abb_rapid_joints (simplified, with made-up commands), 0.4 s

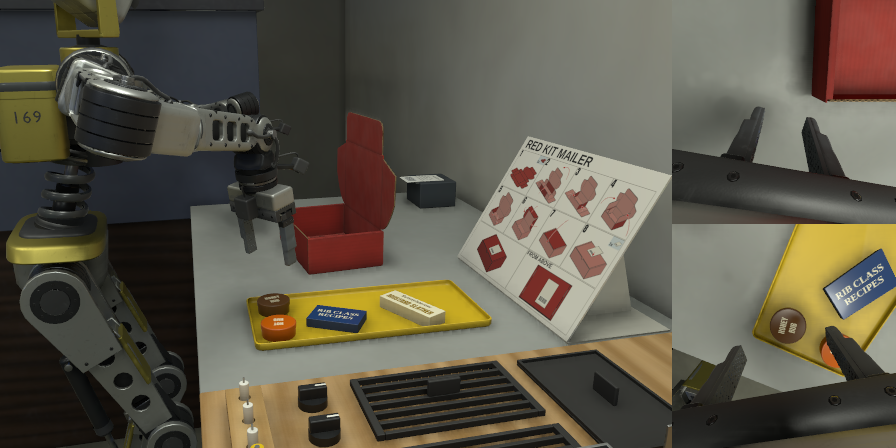R joints 64 86 -81 136 74 -71 20, 309 -289 117, 13 9 -99, 53 -85 -1, 87. L joints 50 48 -59 123 57 -94 51, 401 176 114, 23 -4 -97, -21 -98 0, 42. Torso joints 419. Base. Camera 106 -1294 465, 29 91 -28, 95 -31 -1
T_ROB_R: MoveAbsJ [64.3,85.6,-80.9,136.0,73.7,-71.2,20.2], v10, fine, tool0;
T_ROB_R: g_MoveTo 86.5;
T_ROB_L: MoveAbsJ [49.6,48.4,-59.3,122.8,56.6,-94.1,51.3], v10, fine, tool0;
T_ROB_L: g_MoveTo 41.9;
Set_torso [419.2];
Set_base [0.0,0.0,0.0];

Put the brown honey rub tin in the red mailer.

T_ROB_R: MoveAbsJ [62.8,84.9,-81.8,135.1,71.8,-69.6,20.3], v30, fine, tool0;
T_ROB_R: g_MoveTo 80.5;
